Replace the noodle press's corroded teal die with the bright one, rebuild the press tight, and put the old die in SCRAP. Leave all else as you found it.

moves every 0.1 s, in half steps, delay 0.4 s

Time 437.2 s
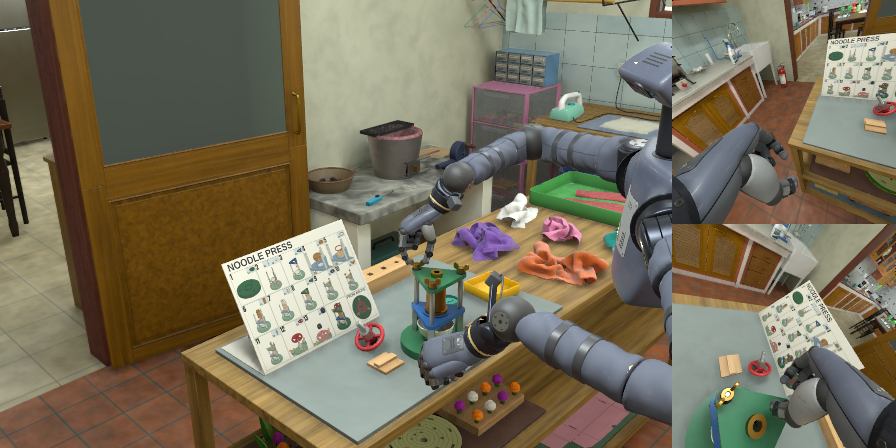C522 R538681647505600499401506512014t516526625i515568626m507544574r491540566l479539560e618626702 L541684530504591542600500491015t515474624i515432625m507457574r490460566l478461559e618645448

R449584494499534499500
R477584499500522500500
R497572503501512501500
R504554504e501522489
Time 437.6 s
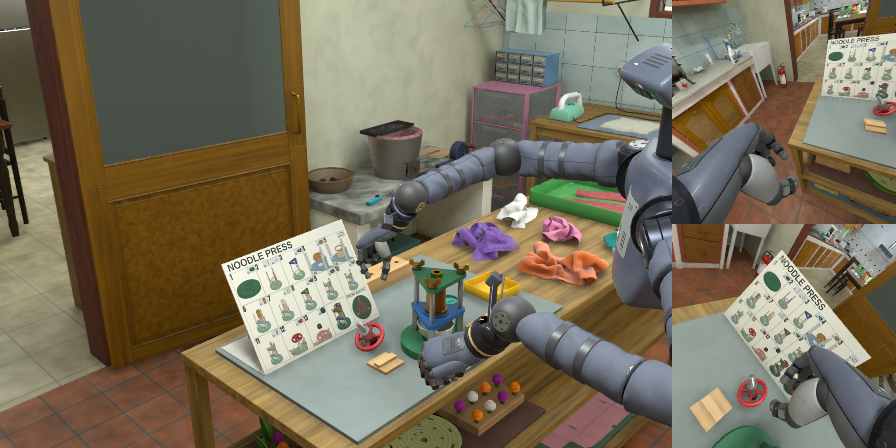C522 R514690644509599495414511549015t516526625i515568626m507544574r491540566l479539560e597631681 L541684530504591542600500491015t515474624i515432625m507457574r490460566l478461559e618646447

R504536502
R500520500
hold
hold
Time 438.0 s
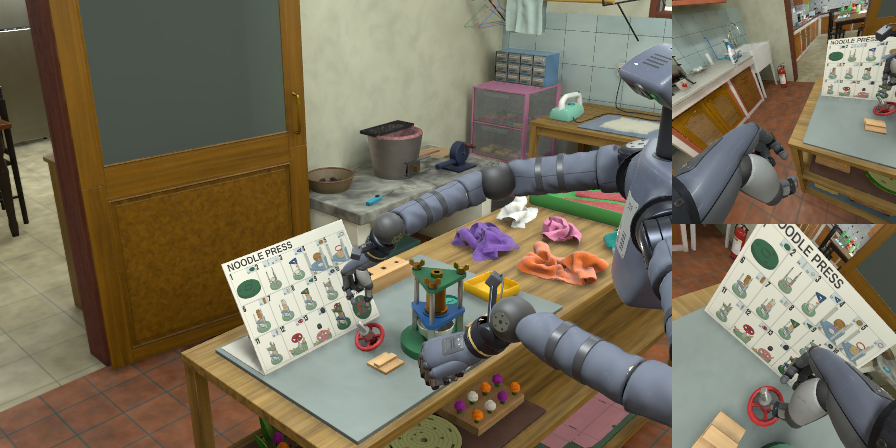C522 R507707643510599492424513564015t516526625i515568626m507543574r491540566l479539560e592640668 L541684530504591542600500491015t515474624i515432625m507457574r490460566l478461559e618645447

hold
R501500501
hold
hold
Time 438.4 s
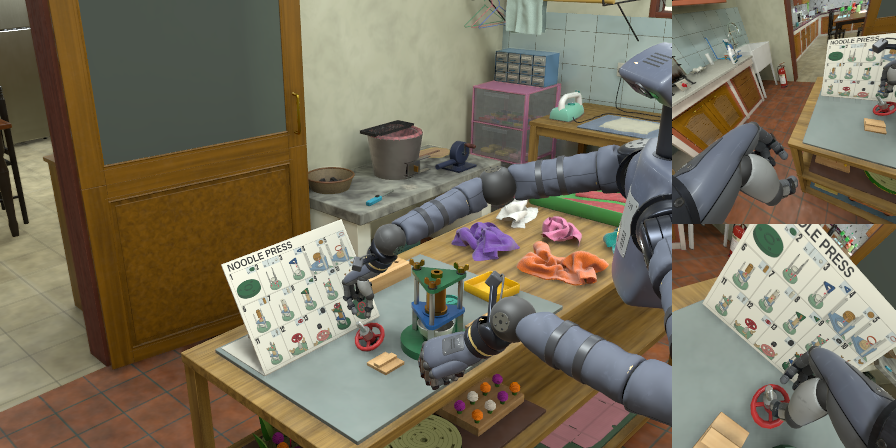C522 R507713644509599492424512564015t516526625i515568626m507543574r491540566l479539560e592642667 L541684530504591542600500491015t515474624i515432625m507457574r490460566l478461559e618645448

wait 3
R500512500
R501526499
R501536499
R501536499
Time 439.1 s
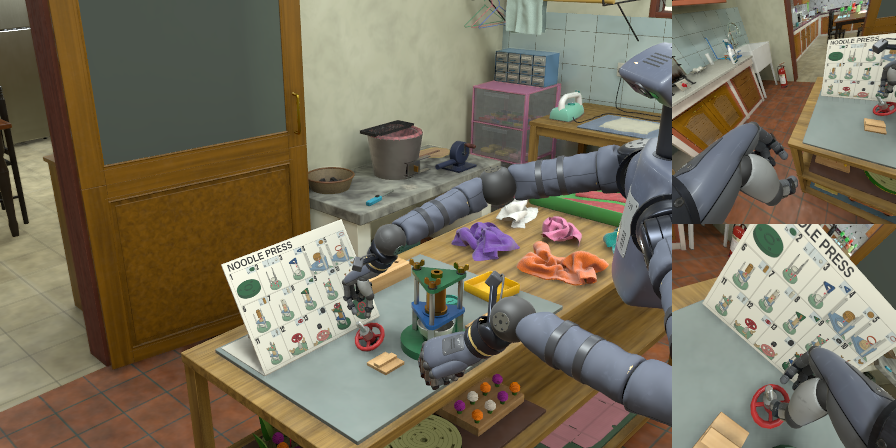C522 R507713644509599492424512564015t516526625i515568626m507543574r491540566l479539560e592642667 L541684530504591542600500491015t515474624i515432625m507457574r490460566l478461559e618645448

R501528499
R500518500
hold
hold
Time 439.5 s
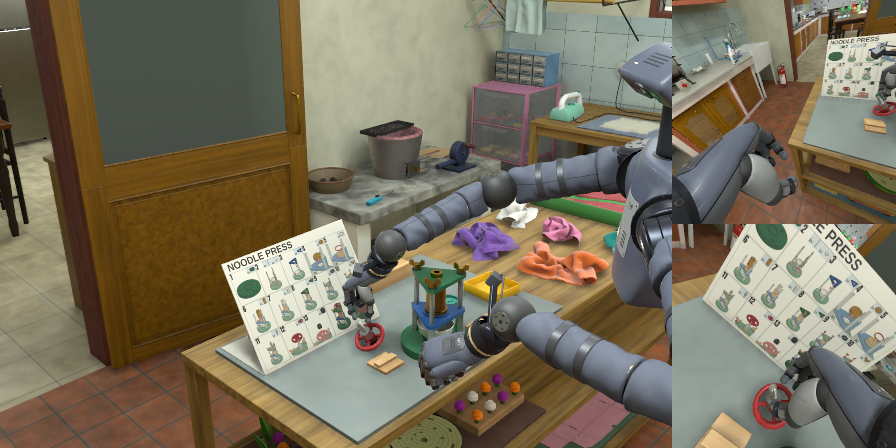C522 R507718644509599492424512564015t516526625i515568626m507543574r491540566l479539560e592645666 L541684530504591542600500491015t515474624i515432625m507457574r490460566l478461559e618645448

hold
hold
Rt499505500i500495500
Rt500506500i501494500
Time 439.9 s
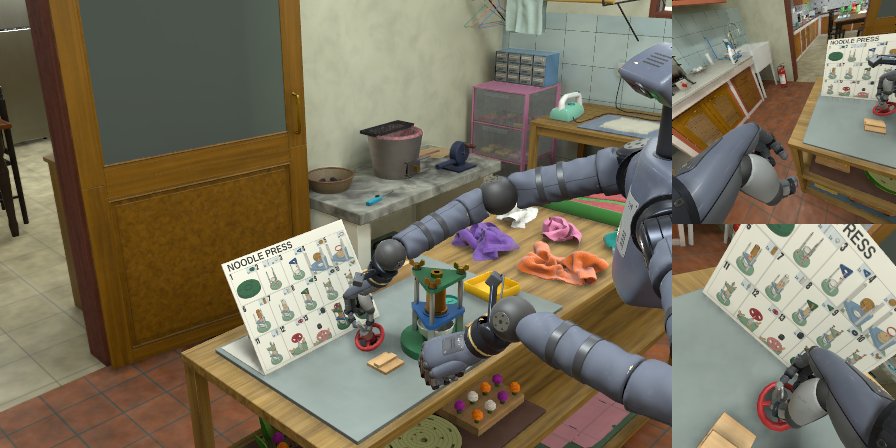C522 R507722643509599492424512564015t516526625i515568626m507543574r491540566l479539560e592647664 L541684530504591542600500491015t515474624i515432625m507457574r490460566l478461559e618645448

Ri501494500
Rt500505500i501494500
Rt500505500i501494500
Rt499505500i500494500
Rt500501499i500497499
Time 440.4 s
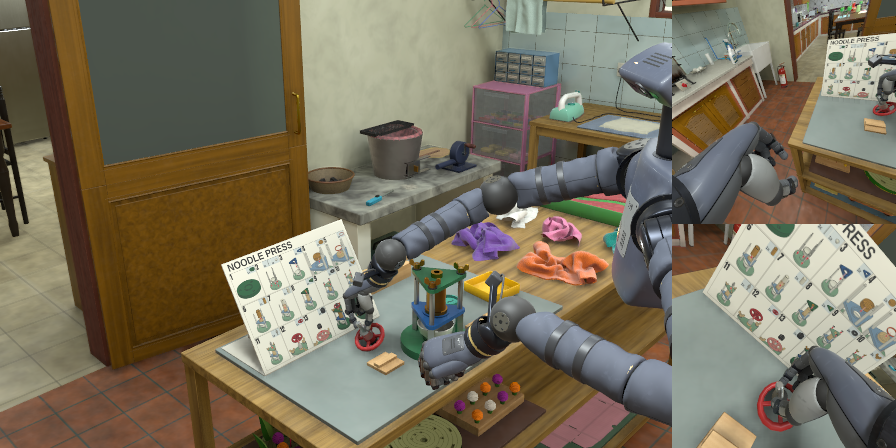C522 R507722643509599492424512564008t515531625i515563626m507544574r491540566l479539560e592647664 L541684530504591542600500491015t515474624i515432625m507457574r490460566l478461559e618645448

Rt501505498i501494498m500500499l500500499
Rt501510496i502490496m500500497r500500497l500500497
Rt501513496i502489496
Rm500500497r500500497l501500497
